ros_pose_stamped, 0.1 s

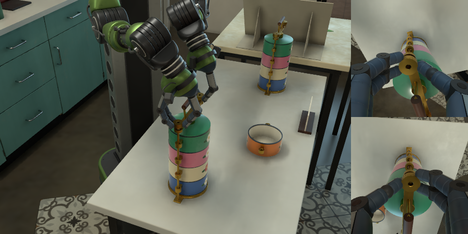R 714 -180 287, -1 0 -100, -65 -76 1, 17, tips 0 -17 143, 12 17 146, -12 16 145. L 615 -61 286, -2 0 -100, 94 33 -1, 18, tips 0 18 144, 12 -17 146, -12 -17 146. Base. Camera 1446 -548 842, -75 37 -55, 44 90 0
right_pose: {position: {x: 0.7142, y: -0.1801, z: 0.2866}, orientation: {x: 0.937, y: -0.349, z: -0.006, w: 0.004}}
right_gripper: {position: 0.0166}
right_thumb: {thumb_x: 0.0000, thumb_y: -0.0174, thumb_z: 0.1434}
right_index: {index_x: 0.0115, index_y: 0.0166, index_z: 0.1456}
right_middle: {middle_x: -0.0115, middle_y: 0.0161, middle_z: 0.1453}
left_pose: {position: {x: 0.6146, y: -0.0614, z: 0.2861}, orientation: {x: -0.580, y: -0.814, z: 0.004, w: 0.007}}
left_gripper: {position: 0.0184}
left_thumb: {thumb_x: 0.0000, thumb_y: 0.0183, thumb_z: 0.1445}
left_index: {index_x: 0.0115, index_y: -0.0169, index_z: 0.1458}
left_middle: {middle_x: -0.0115, middle_y: -0.0174, middle_z: 0.1459}
base: {forward: 0.0000, left: 0.0000, turn_left: 0.000}

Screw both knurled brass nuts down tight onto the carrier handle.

right_pose: {position: {x: 0.7153, y: -0.1800, z: 0.2875}, orientation: {x: 0.809, y: -0.587, z: 0.000, w: -0.002}}
right_gripper: {position: 0.0019}
right_thumb: {thumb_x: 0.0000, thumb_y: -0.0134, thumb_z: 0.1424}
right_index: {index_x: 0.0115, index_y: 0.0137, index_z: 0.1446}
right_middle: {middle_x: -0.0115, middle_y: 0.0131, middle_z: 0.1443}
left_pose: {position: {x: 0.6156, y: -0.0614, z: 0.2873}, orientation: {x: -0.777, y: -0.630, z: 0.001, w: 0.003}}
left_gripper: {position: 0.0030}
left_thumb: {thumb_x: 0.0000, thumb_y: 0.0153, thumb_z: 0.1444}
left_index: {index_x: 0.0115, index_y: -0.0149, index_z: 0.1458}
left_middle: {middle_x: -0.0115, middle_y: -0.0154, middle_z: 0.1459}
